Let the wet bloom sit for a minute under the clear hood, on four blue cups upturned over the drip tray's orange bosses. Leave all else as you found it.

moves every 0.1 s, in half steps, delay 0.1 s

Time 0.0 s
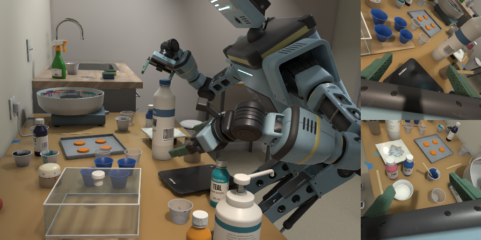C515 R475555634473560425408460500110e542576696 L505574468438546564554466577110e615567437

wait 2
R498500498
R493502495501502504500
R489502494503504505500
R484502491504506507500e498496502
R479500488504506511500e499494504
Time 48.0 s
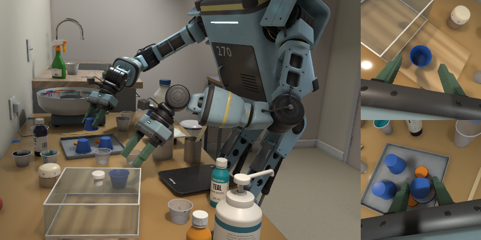C515 R418592562462577448419500559045e463538662 L469590467444576467449500586074e576558490

R486510482 L493510497
R475518466498500498500 L486516493
R466528454497500496500 L484522491
R466532454 L482524491
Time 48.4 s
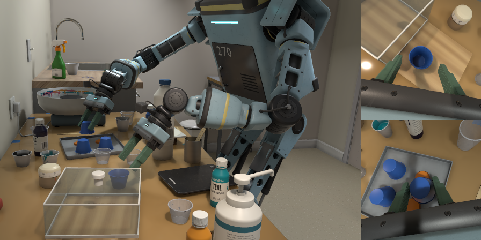C515 R414595557463576447419501559045e463538658 L467593466444576467449500586074e575558490

R477532468500500498500 L482524491
R489530484 L482522491500500500497
R497528495 L482524491e482492500
R500526500 L482524491
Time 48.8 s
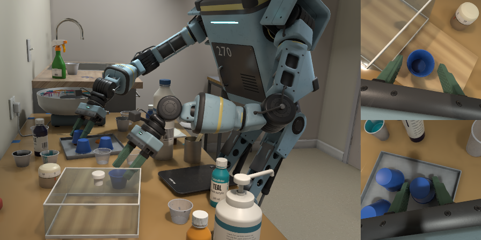C515 R409602550464577447419503559045e464540646 L463598464444576468449499586071e571558492

R500516500 L486520491498500500497
L491516494
L493508497500500500497
hold
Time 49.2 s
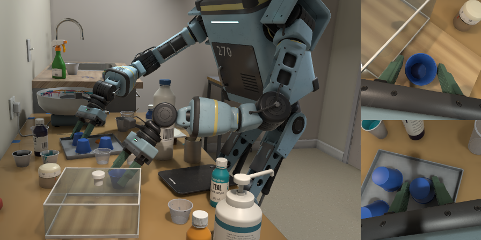C515 R409604550463576447419503559045e465541645 L460602462444576467449500586065e567557492

hold
R500508502500500498512 L500500498500500500497
hold
L500500498500500500497
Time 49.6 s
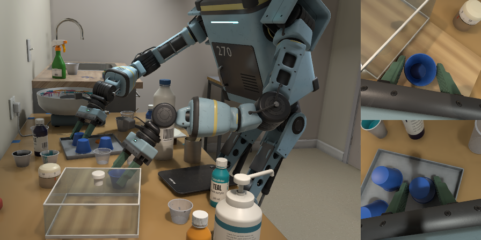C515 R409605550464577447419503559057e465541645 L460603462444576467449500586062e567557492

L500498500
L500498502500500500497
hold
L500502500500500500497
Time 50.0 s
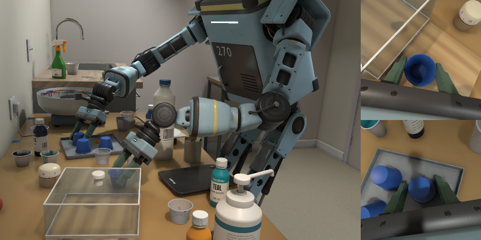C515 R409605550464577447419503559057e465541645 L460602462444576467449500586056e567557492

hold
L500502500500500500497
hold
R500494502 L500496500
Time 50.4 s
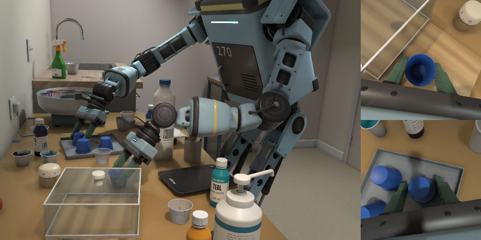C515 R409605550464577447419503559057e465541645 L460602462444576467449500586051e567557492

R505476505 L500476500
R511454506500502498500 L501456504503502504500
R524436499498508488500 L505444513513504514500
R536432489495512476505 L508448521521506522500
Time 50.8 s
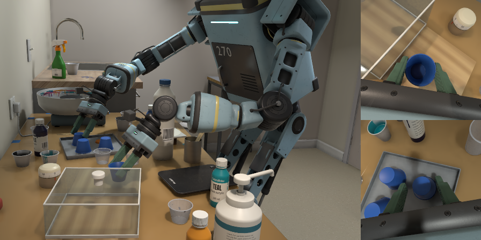C515 R411598551465577447420505560057e464540648 L460596463442575470450497587051e568556491

R540440478494516471500 L507454523522506526500
R540454474494518469500e491484487 L507464525522506528500
R539464470493518467500 L507470527524506530500
R537468470493518467500 L507472527524506528500
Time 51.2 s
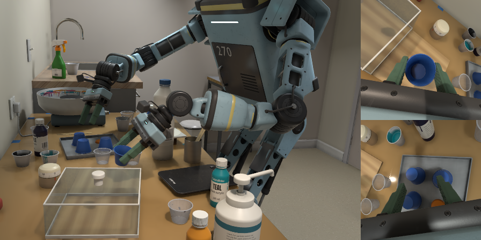C515 R420586547476581447432524569062e462536649 L462586469426566484458473586051e577557489

R537472470493518467500 L507474525524506528500
R535472471493516467500 L507474525524506528500
R535472471491518467500 L509474525524506528500
R535472471491518467500 L509474525522506530500
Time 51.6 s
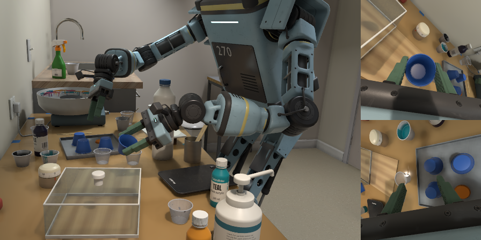C515 R428579540490583445450543575062e461535644 L463581475414550499470450581051e586559489

R535472471493518467500 L507472527522506530500
R533472471494518469500 L507470527524508528500
R533472471494516469500 L509466525524508528500
R533472471493518467500 L509466527524506528500
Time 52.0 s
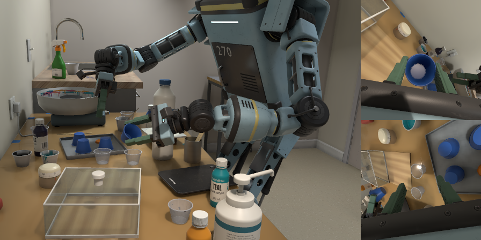C515 R436573534502581441474557578062e462536639 L465574481405529511487432572051e593558488

R531472473493518467500 L507462527524506528500
R533472473491518467500 L507456527524506528500
R533472471492518469500 L505452527522506528500
R531470471494516469500 L505448527522506528500
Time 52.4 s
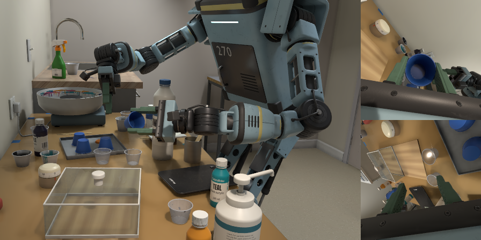C515 R443567528514575436500565576062e464537635 L467566487402506518506419559051e596561491

R531468471493518467500 L505444527524506528500
R533470471493518467500 L505444526522506528500
R533470469492518469500 L505450524519504525500
R533468469492518469500 L504460520514504520500
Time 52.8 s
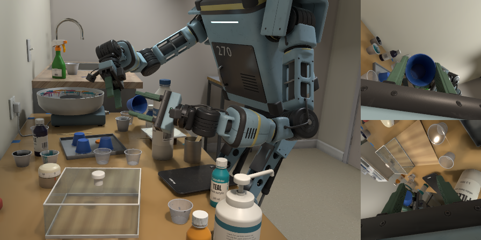C515 R450560521522568430526565571062e466538631 L468554493404482522526414544051e594569506

R535466469493518467500 L502478510
R533466469494518469500 L500494502502500502500
R534464467492518469500
R532466467492516469500
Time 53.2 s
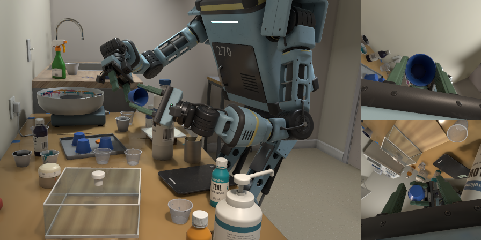C515 R458552515527558423551559562062e468540628 L468550495406475522532414539051e592571511

R531470469494514471500
R524476477496512478500
R514486487
R504496497500502498500
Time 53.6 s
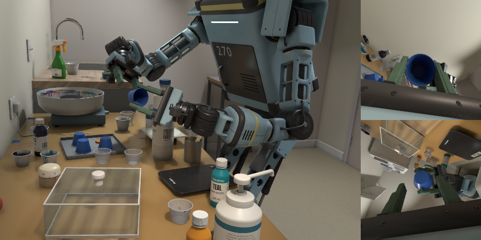C515 R464546509530549418567550554062e471543624 L468550495406475522532414539051e592571511

hold
hold
hold
R506506489
R512512477
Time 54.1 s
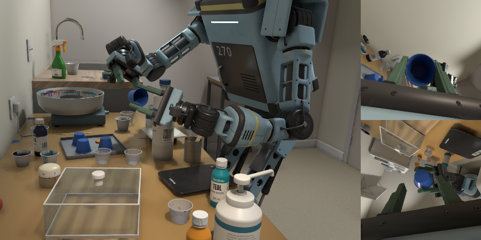C515 R464546508529549418568550554062e471543624 L468550495406475522532414539051e592571511

R515516471
R516516468500500500497
R516518468500500500496
R516516468
